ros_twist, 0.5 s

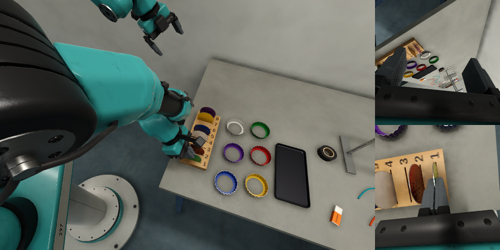R 575 -36 59, 48 -32 -82, -52 -85 2, 0. L 570 313 263, 49 -3 -87, 79 42 44, 94. Camera 480 -264 616, 18 52 -84, 97 -23 6

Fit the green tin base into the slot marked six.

right_twist: {linear: {x: 0.000, y: 0.003, z: 0.106}, angular: {x: -0.02, y: -0.02, z: 0.04}}
right_gripper: {position: 0.000}
left_twist: {linear: {x: 0.003, y: -0.050, z: -0.013}, angular: {x: -0.39, y: -0.05, z: 0.30}}
left_gripper: {position: 0.042}
